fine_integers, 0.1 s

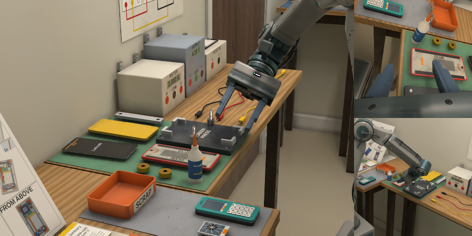R 408 -61 94, 8 79 -61, 91 20 37, 60. Base. Camera -79 926 539, 50 -78 -37, -85 -53 -2
40824,-6101,9420,-13934,-20764,-10860,5956,0,0,0

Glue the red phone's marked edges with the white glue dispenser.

41665,-445,7727,-14775,-16633,-11587,5956,-7,0,0
